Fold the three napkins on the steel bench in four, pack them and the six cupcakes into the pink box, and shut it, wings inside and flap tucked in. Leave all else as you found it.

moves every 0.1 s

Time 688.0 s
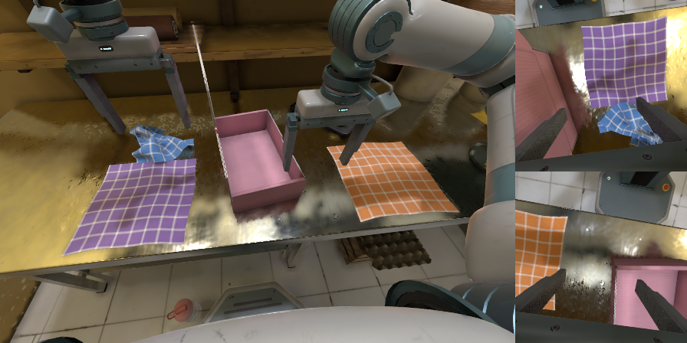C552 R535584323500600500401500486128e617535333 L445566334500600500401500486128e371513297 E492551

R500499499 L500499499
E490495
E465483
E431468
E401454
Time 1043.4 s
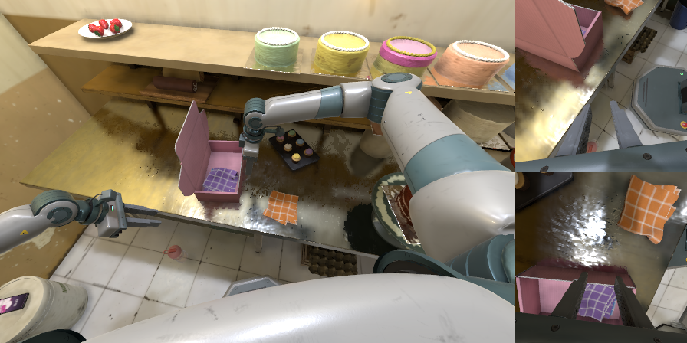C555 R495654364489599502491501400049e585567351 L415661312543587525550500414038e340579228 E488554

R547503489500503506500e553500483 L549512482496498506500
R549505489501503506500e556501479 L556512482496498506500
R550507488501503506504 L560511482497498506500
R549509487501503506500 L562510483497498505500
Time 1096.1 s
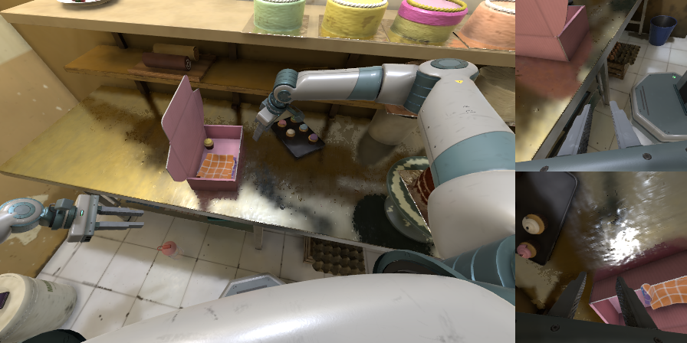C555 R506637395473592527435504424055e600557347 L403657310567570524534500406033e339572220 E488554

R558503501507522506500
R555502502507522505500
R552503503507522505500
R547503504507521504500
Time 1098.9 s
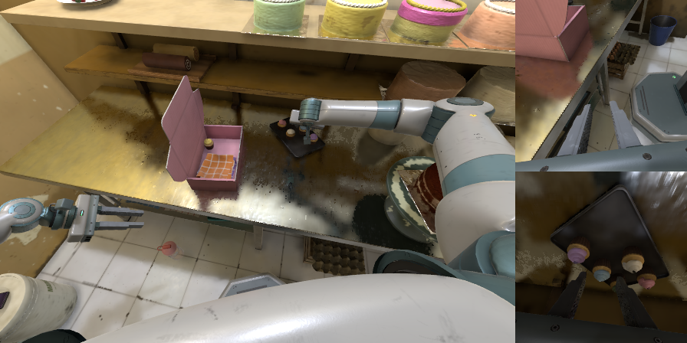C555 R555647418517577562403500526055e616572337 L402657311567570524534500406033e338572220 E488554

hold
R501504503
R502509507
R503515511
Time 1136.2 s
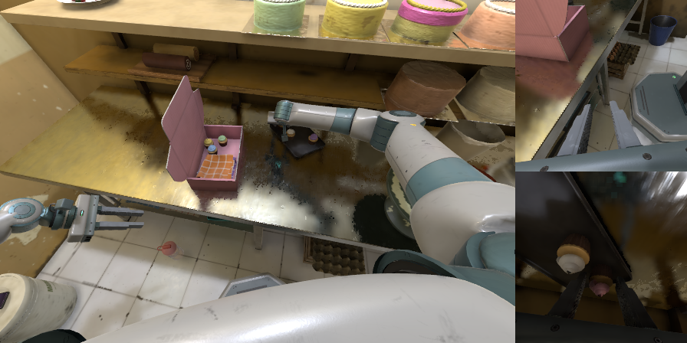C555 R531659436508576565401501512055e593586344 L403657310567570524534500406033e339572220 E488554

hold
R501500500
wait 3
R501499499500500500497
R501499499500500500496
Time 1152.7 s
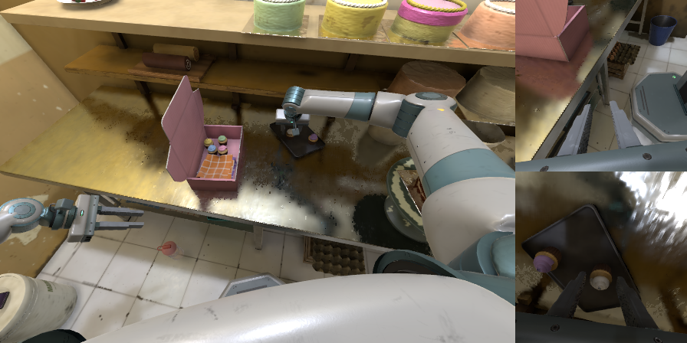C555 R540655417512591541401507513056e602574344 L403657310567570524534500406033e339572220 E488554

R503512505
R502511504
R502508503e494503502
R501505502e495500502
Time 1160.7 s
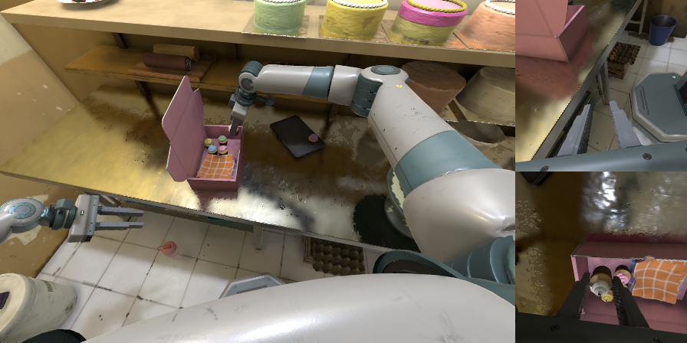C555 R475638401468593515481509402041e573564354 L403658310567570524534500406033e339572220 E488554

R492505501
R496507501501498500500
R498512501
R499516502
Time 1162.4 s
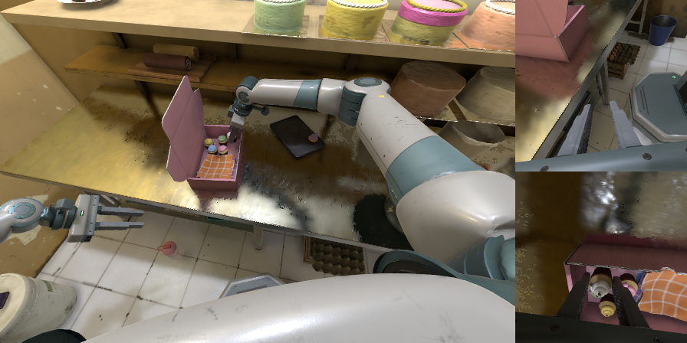C555 R472651404468593515484510402041e567570353 L403658310567570524534500406033e339572220 E488554

R501510501
R500511501
R500511501
R500511500
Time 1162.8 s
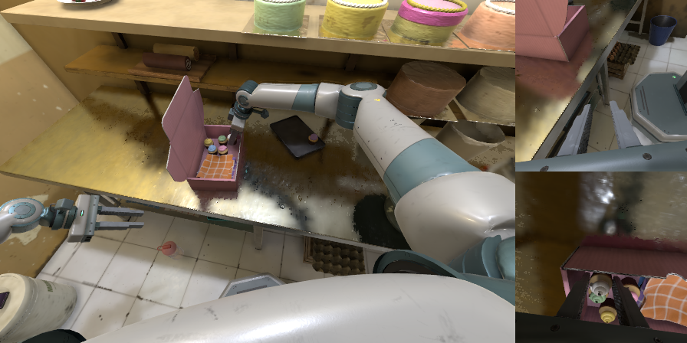C555 R472655405468593515484510402041e566573353 L403658310567570524534500406033e339572220 E488554

R501510500500500500500
R500508500
R500507500
R500505500
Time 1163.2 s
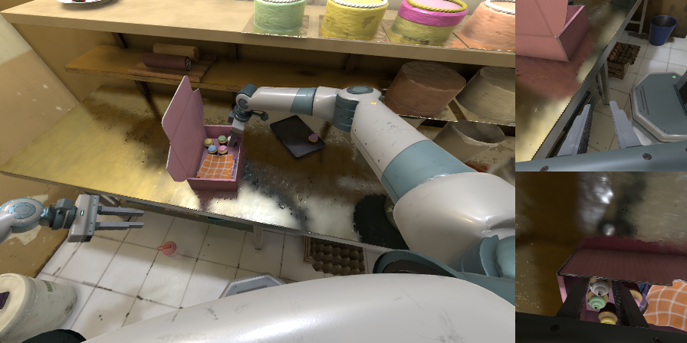C555 R472658405468593515484510402041e565575352 L403658310567570524534500406033e339572220 E488554

R501504500
R501502499
hold
hold
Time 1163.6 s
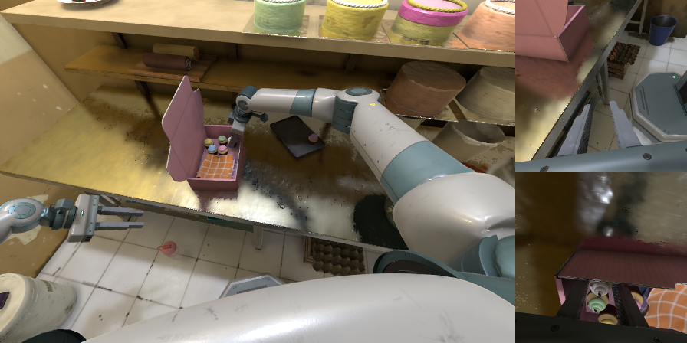C555 R471659405468593515484510402041e565576352 L403658310567570524534500406033e339572220 E488554

hold
hold
R501499499500500500509
hold
hold
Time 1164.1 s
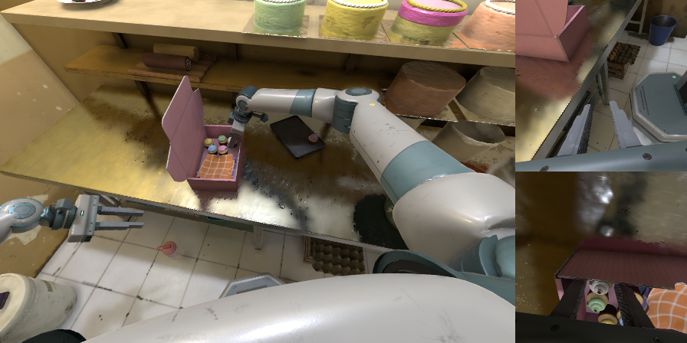C555 R471659405468594515484510402050e565576352 L403658310567570524534500406033e339572220 E488554

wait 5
R501497499
R501494499
R501489499
R502483499
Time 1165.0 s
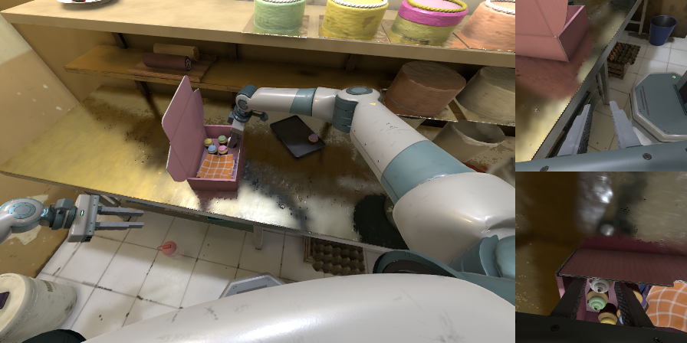C555 R471658405468593515484510402050e565575352 L403658310567570524534500406033e339572220 E488554

R502479499
R503476499
R503475498
R505474497
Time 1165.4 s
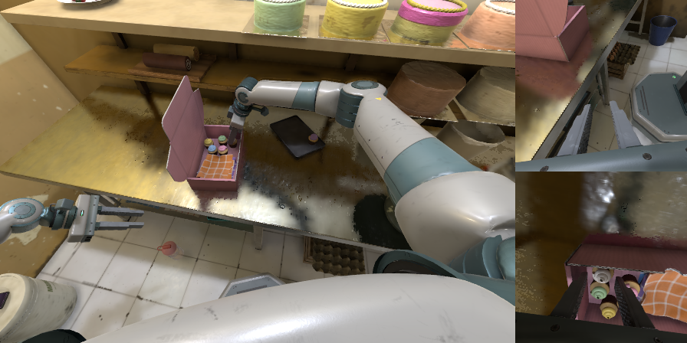C555 R472651405468593515484510402050e567571353 L403658310567570524534500406033e339572220 E488554

R506473494e507483503
R507472493
R507474492
R508477493
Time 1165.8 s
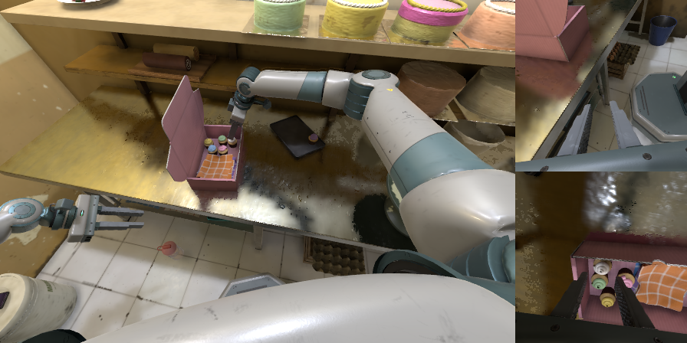C555 R474642403468593515484510402050e570565354 L403657310567570524534500406033e339572220 E488554

R506484494
R503490496
R502496498
hold
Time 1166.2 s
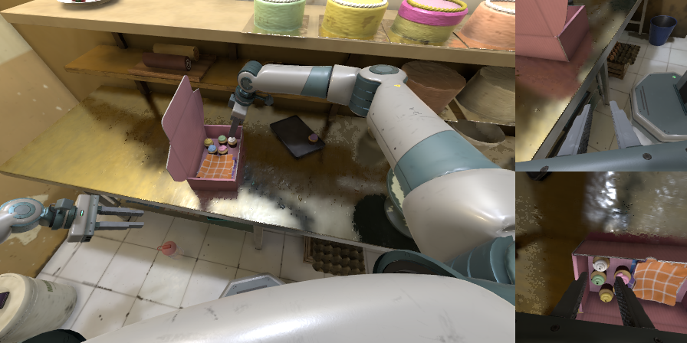C555 R475638402468593515484510402050e572563354 L403657310567570524534500406033e339572220 E488554

hold
R505499498499502500500
R509499498499505501500
R514498497498508501500
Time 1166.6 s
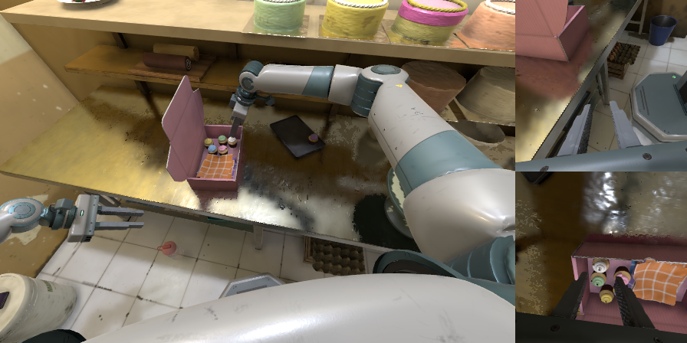C555 R476638402468594515481509402050e573563354 L403657310567570524534500406033e339572220 E488554

R517498497498510501500
R519498496497511501500
R521498496497512501503
R522499495496513501500
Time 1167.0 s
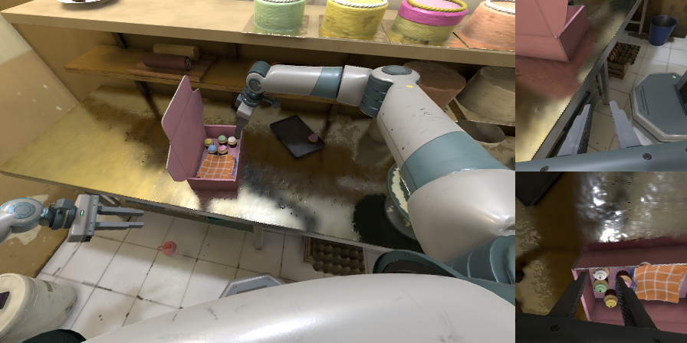C555 R482638401469594516468506405053e579563353 L403657310567570524534500406033e339572220 E488554

R524499495497514501500
R525499495497515502500
R526498495497516502500e522496495
R527498494497516501500e520497495
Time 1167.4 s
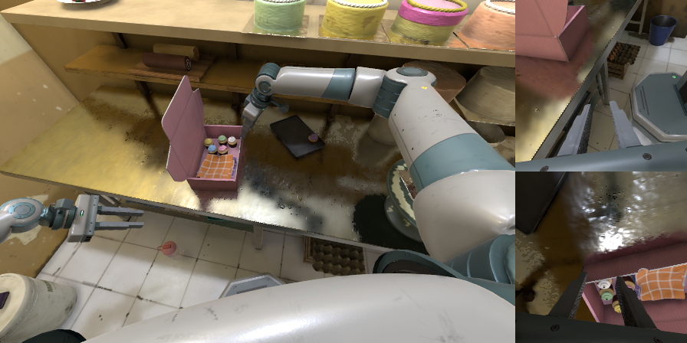C555 R490638399470594518452502413053e586563351 L403657310567570524534500406033e339572220 E488554

R528498495498516501500e520495495
R528499495499515500500e520499494
R529500495499516500500
R531500495499517500500
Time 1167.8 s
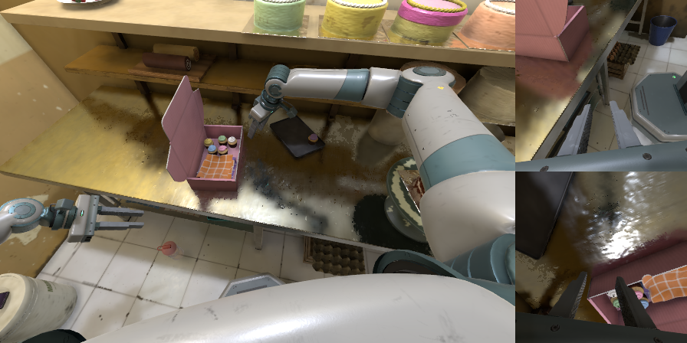C555 R500638398474594522436500423053e594562349 L403658310567570524534500406033e339572220 E488554

R534500496500518500500
R538500497500520500500
R540501497500521500500
R543501498500523500500
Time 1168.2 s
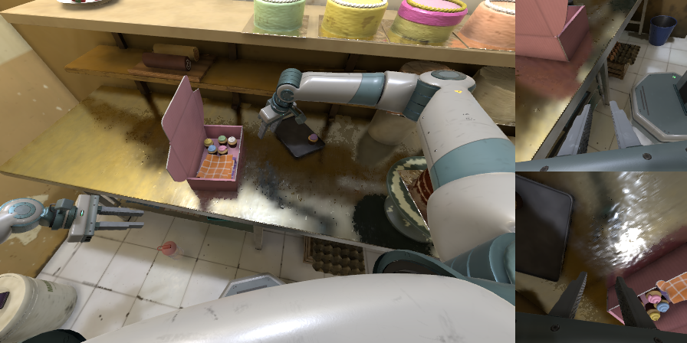C555 R512638397480594528420500440053e602562346 L403658310567570524534500406033e339572220 E488554

R545502499500524500500e525500488
R546502500501524500500e524499488
R546502500501524500500e523499488
R547503500500524500500e521502488
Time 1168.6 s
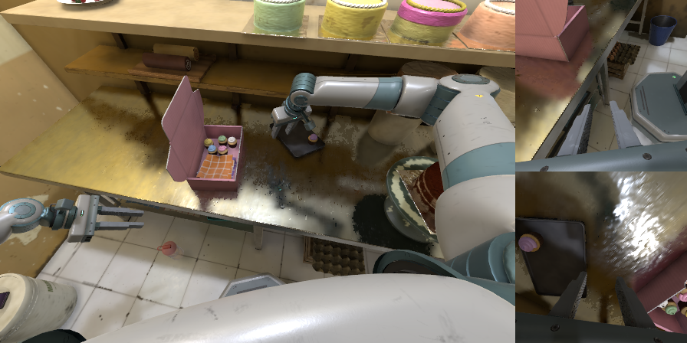C555 R527639398488594533406500465053e611562342 L403658311567570524534500406033e339572220 E488554

R547503500500524500503e522501487
R546503501500523500500
R544503502501521500500
R542503503501520500500
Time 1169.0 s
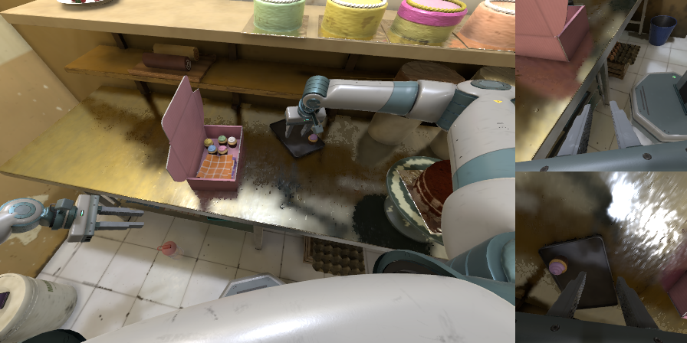C555 R542640398497593535400500491056e619563337 L402658311567570524534500406033e338572220 E488554

R539503503500518500500
R536504503500516500500
R532504504500513500500
R528504505500510500500
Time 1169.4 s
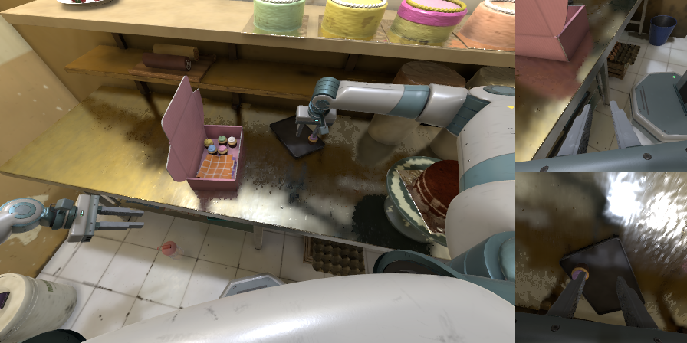C555 R554642400503593535400500509056e624564334 L402658311567570524534500406033e338572220 E488554

R523504505500507500500e507498495
R518504505
R515505506
R513506507
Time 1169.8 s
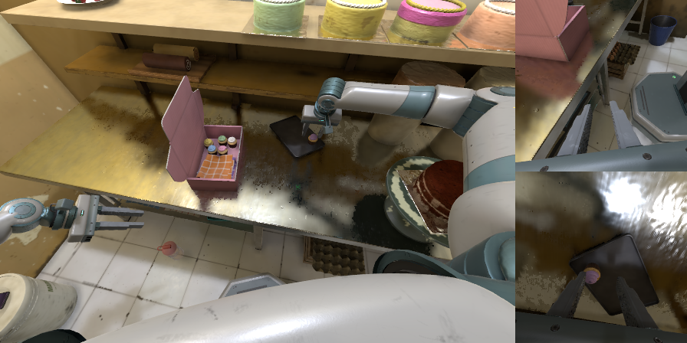C555 R560644402505594535401500514056e626563332 L402658311567570524534500406033e338572220 E488554

R512507507
R511508508
R509508508
R508508507
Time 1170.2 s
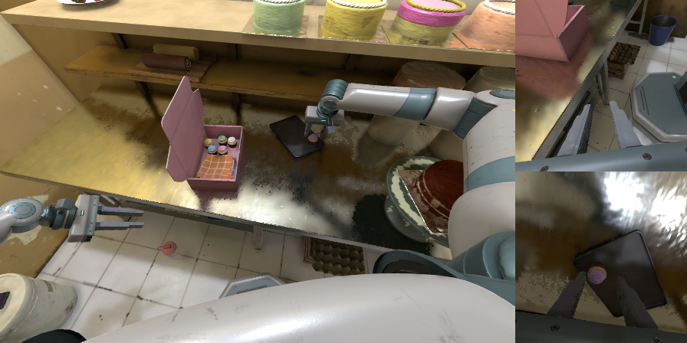C555 R563647405505594535401500514056e627564331 L402658311567570524534500406033e338572220 E488554

R507508506
R506506505
R505505504
hold
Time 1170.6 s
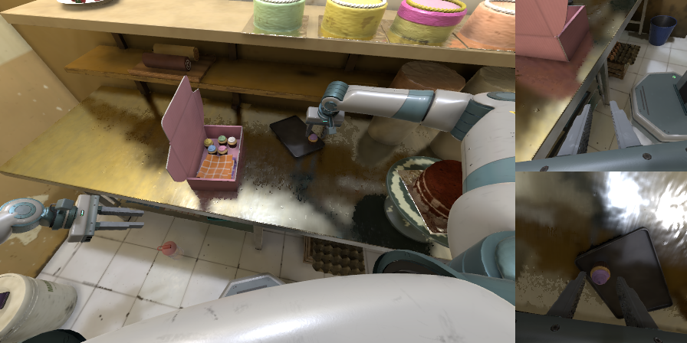C555 R565649407505594535401500514056e626566331 L402658311567570524534500406033e338572220 E488554

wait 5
R500499499
hold
hold
R500503501
R500506502
R501511503
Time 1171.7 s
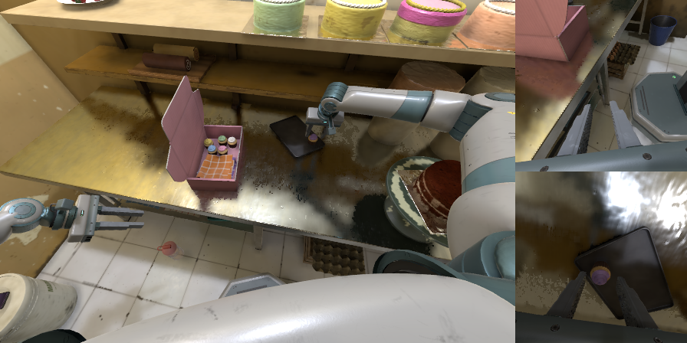C555 R565650408505594535401500514056e626566332 L402658311567570524534500406033e338572220 E488554

R501512504
R502514504
R502514504
R502514504
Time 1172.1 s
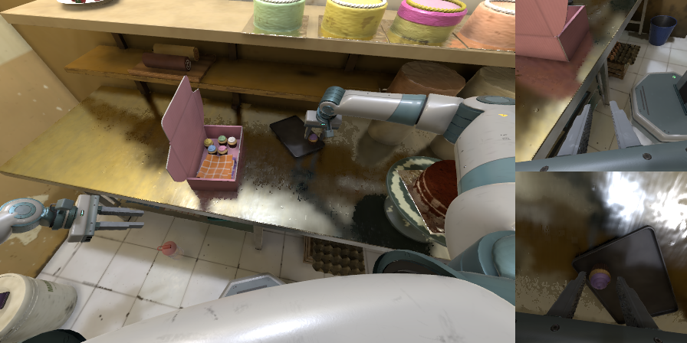C555 R565655409505594535401500514056e625569332 L402658311567570524534500406033e338572220 E488554

R501512504
R501511504
R501509503
hold
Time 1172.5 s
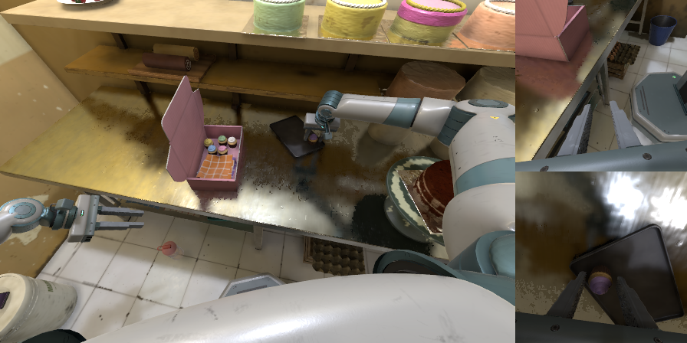C555 R566659411505594535401500514056e623571333 L402658311567570524534500406033e338572220 E488554

hold
hold
hold
R501499499501500500497
R501500499501500500496
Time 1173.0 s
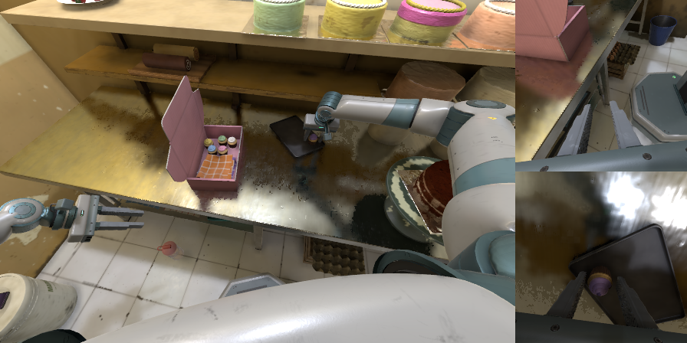C555 R565660411505593535401500514054e623571333 L402658311567570524534500406033e338572220 E488554

hold
R500499499500500500497
hold
R500499500500500500497
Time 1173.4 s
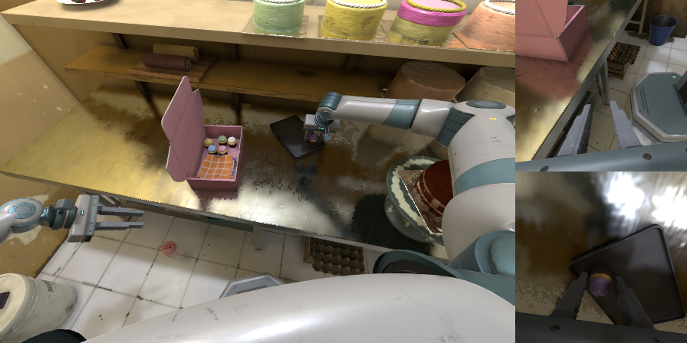C555 R565660411505593536401500514049e623571333 L402658311567570524534500406033e338572220 E488554

hold
R501499499500500500497
R501499499
hold
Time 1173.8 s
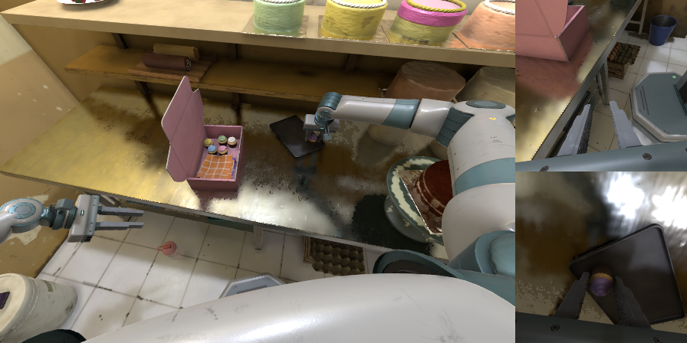C555 R566660411505593535401500514044e623571333 L402658311567570524534500406033e338572220 E488554

R501499499500500500497
R500499499
hold
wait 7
R500497498
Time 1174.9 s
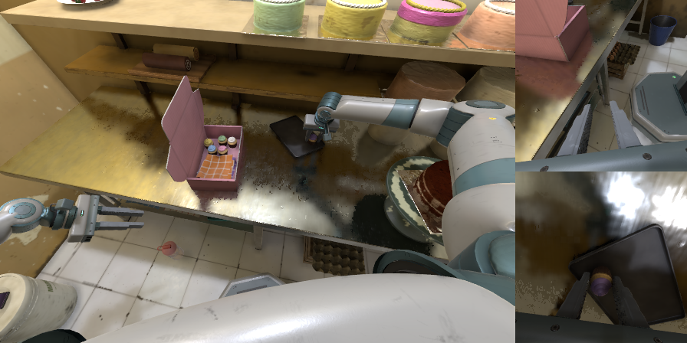C555 R565660411505593535401500514042e623571333 L402658311567570524534500406033e338572220 E488554

R499495496
R497491493e501494501
R496489490
R495487488
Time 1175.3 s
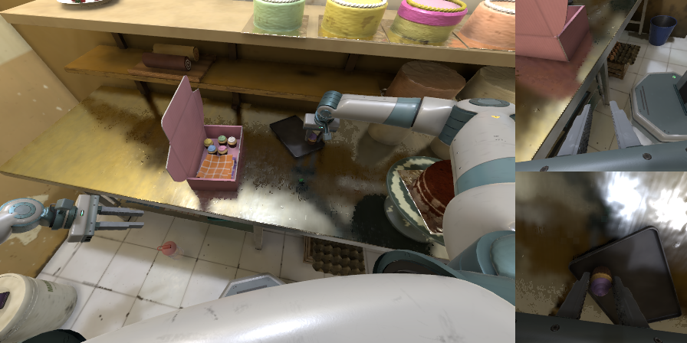C555 R564657409505593536401500514042e623569332 L402657310567570524534500406033e338572220 E488554

R495487488
R495487490
R496490492
R498494494
